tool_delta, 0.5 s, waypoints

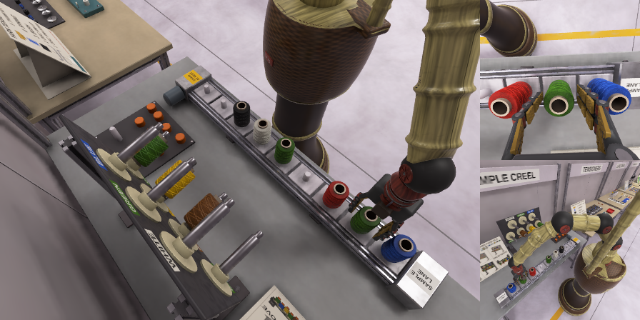R 320 719 232, -1 100 1, 66 1 -75, 77. Base. Camera 820, -2 86 50, 100 2 0

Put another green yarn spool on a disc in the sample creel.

R499500500500500500464 B500500500
